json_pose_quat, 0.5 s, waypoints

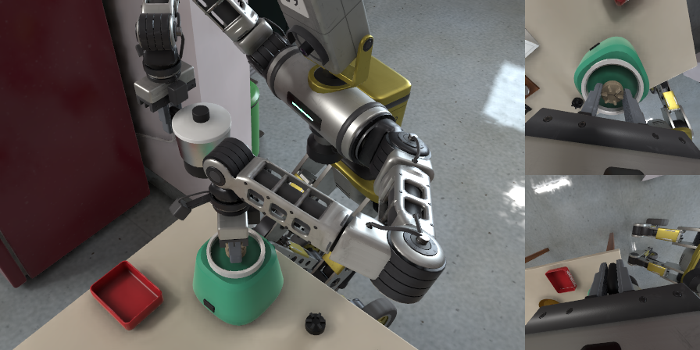R 361 -114 973, 0 0 -100, -96 -28 0, 16. L 386 172 898, 0 0 -100, -48 -88 0, 36. Base. Camera 624 630 1609, -38 -59 -72, -84 55 0
{"right": {"position": [0.361, -0.114, 0.973], "rotation": [0.001, 0.800, -0.600, 0.002], "gripper": 0.016}, "left": {"position": [0.386, 0.172, 0.898], "rotation": [0.001, -0.968, 0.249, 0.001], "gripper": 0.036}, "base": [0.000, 0.000, 0.000]}

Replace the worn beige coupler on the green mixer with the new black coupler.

{"right": {"position": [0.361, -0.114, 0.974], "rotation": [-0.001, 0.800, -0.600, -0.001], "gripper": 0.000}, "left": {"rotation": [0.000, -0.958, -0.285, 0.002], "gripper": 0.000}}
